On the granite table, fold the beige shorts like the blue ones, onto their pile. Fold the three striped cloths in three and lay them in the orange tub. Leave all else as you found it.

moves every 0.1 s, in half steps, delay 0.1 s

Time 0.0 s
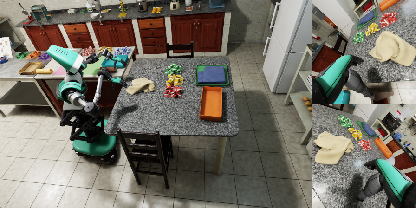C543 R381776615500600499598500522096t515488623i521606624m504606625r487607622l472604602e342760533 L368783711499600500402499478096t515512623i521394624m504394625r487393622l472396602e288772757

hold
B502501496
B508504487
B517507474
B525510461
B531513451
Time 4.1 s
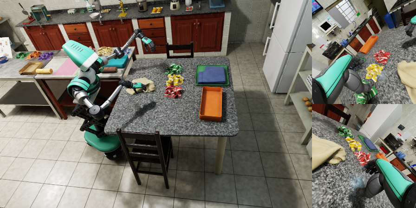C543 R427795617518598510587479545060t515510624i521584625m504584625r488585622l473587609e346773537 L453750720515598486427521566058t515489625i521416625m504416625r488415622l472414610e366760748

L479546499502490505500t499500500i500501500m500501500r500501500l500501500
L473564499502484505500t500499500
L469576497504480506500t500497500r500502500e443532546
L465582496504480508500t501492500i500504500m500502500r500501500
L466582494504482508500t500497500i500502500m500501500r500501500l500501500
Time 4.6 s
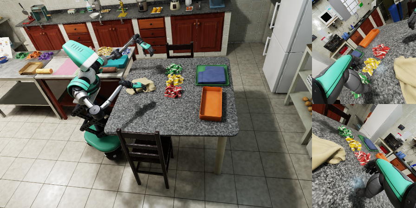C543 R427795617518598510587479545060t515509624i521584625m504584625r488585622l473587609e346773537 L447765719513599491419516556057t515489625i521417625m504417625r488416622l472415610e358767756

L468582495502480507500t500501500i500501500m500501500r500501500
L470582496504480508500m500501500r500502500l500501500
L470582496504480508500t500502500
L470582494504480508500t500499500i500501500m500502500l500501500
L470584494504480508500t500499500
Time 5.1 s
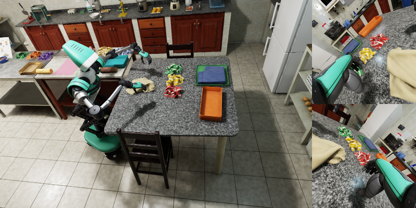C543 R427795617518598510587479545060t515509624i521584625m504584625r488585622l473587609e346774537 L438786718507600495409509541054t515488625i521419625m504418625r488418622l472416610e343769765

L472584494504480508500t500498500m500501500r500501500l500502500
L473584492504480508500t500492500i500504500m500502500
L473584492504482508500t500498500i500501500m500501500r500502500
L475584493502484505500t500501500
L474582495503488503500
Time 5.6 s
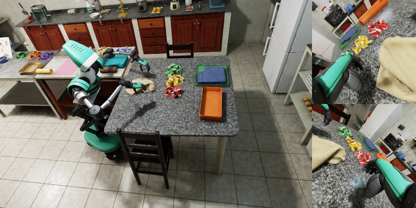C543 R427795617518598510587479545060t515509624i521584625m504584625r488585622l473587609e346774537 L431808716501600499403501525047t515483625i521422625m504420625r488420622l472418610e336768768

L475584493
L477576494
L482560496
L489536496
L494516498
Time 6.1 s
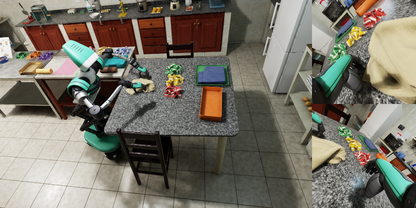C543 R427795617518598510587479545060t515509624i521584625m504584625r488585622l473587609e346774537 L425827715500600501402500522050t515486625i521421625m504420625r488420622l472418610e332768769

hold
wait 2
L502500501
L500502500
L500504500
L500506500
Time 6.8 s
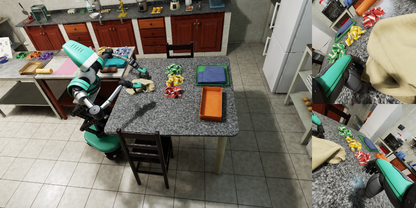C543 R427795617518598510587479545060t515509624i521584625m504584625r488585622l473587609e346774537 L425828715500600501402500522050t515486625i521421625m504420625r488420622l472418610e332769769

L500506500
L500506500
L500506500
hold
L498506499
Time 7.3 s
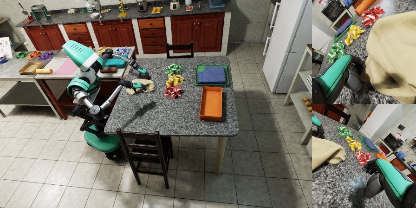C543 R427795617518598510587479545060t515509624i521584625m504584625r488585622l473587609e346774537 L425830715500600501402500522050t515486625i521421625m504420625r488420622l472418610e332769769

hold
Lt500499500i500501500r500504500l500504499
Lt501486498i500507499m500504499r500506500l500506499
Lt502472494i500514498m500508498
Lt503464490i500519497m500511498l500503500
Lt503471490i500518496m500511498r500505500l500505500
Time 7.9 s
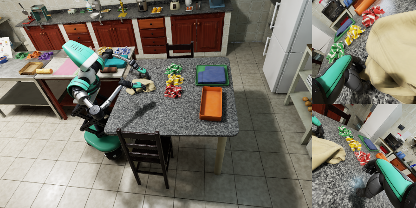C543 R427795617518598510587479545060t515509624i521584625m504584625r488585622l473587609e346774537 L425830715500600501402500522034t516474623i521427625m504424624r488425622l472424609e332770769

Lt501489497i500511498m500508499r500508500l500508500
L499504502t499504503i500504500m500505500r500509500l500509500
Lt499508504i499502500m500502501r500507500l500507500
Lt499509504i500501500r500506500l500505500
Lt499508503i500500501m500500501l500504500
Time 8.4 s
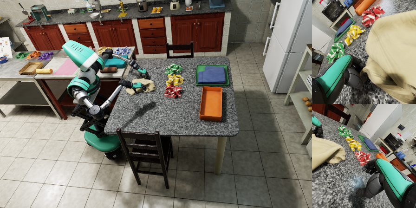C543 R427795617518598510587479545060t515509624i521584625m504584625r488585622l473587609e346774537 L425830715501600500402501522004t517457619i521439623m504436623r488435622l472434609e332770769

Lt499507502i500499501r500502500l500502500
Lt499510503i500495502m500497501r500496500l500496501
Lt499513503i500491502m500494501r500491500l500491500
Lt500513503i500490502m500494501r500490500l500490500
Lt500512502i500491501
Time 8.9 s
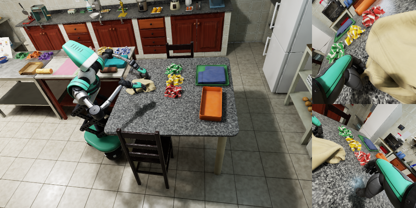C543 R427795617518598510587479545060t515509624i521584625m504584625r488585622l473587609e346774537 L425830715501600500402501522017t515467623i521437624m504433625r488435622l472433610e332770769

Lt500511501i500493500
Lt500510501i500494500
L498506499t501509501
Lt501501500i500499500r500505500l501505500
Lt501487498i500507499m500503499
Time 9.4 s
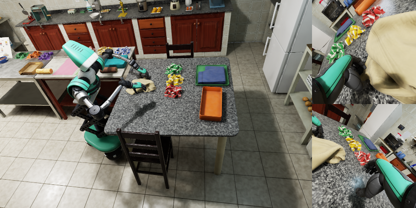C543 R427795617518598510587479545060t515509624i521584625m504584625r488585622l473587609e346774537 L425830715500600501402500522034t514477624i521427625m504429625r488428622l472426609e332770769

Lt503473492i500514497m500507498
Lt504463486i499520495m500510497l500502500
Lt504470486i499517495m500510497r500502500l500502500
Lt502484493m500507498r500504500l500504500
Lt502489496i500510498m500505499r500505500l500504500
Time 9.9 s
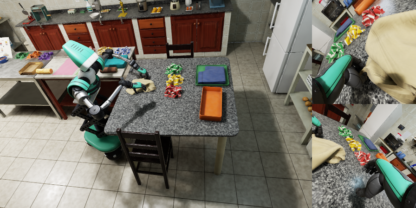C543 R427795617518598510587479545060t515509624i521584625m504584625r488585622l473587609e346774537 L425831715500600500402500522001t516453618i520438623m504437623r488433622l473432609e332770769

L499504502t501494499i500508499m500504500r500504500l500504500
Lt500499500i500506499m500503500r500504500l500504500
Lt500502502i500504500r500503500l500504500
Lt499503502m500502500l500502500
Lt499507502i500502500m500501500r500499500l500499500
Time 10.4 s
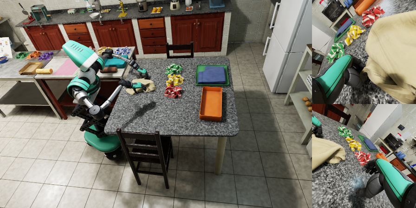C543 R427795617518598510587479545060t515509624i521584625m504584625r488585622l473587609e346774537 L425830715501600500402501522002t516456620i520439624m504439624r488440622l473439609e332769769

Lt499509503i500497501m500498501r500501500l500501500
Lt500497500i500503500m500501500
Lt502485494i500508497m500504498
Lt503478491i500511496m500506498r500501500
Lt504474486i499515494m500508497r500502500l500501500
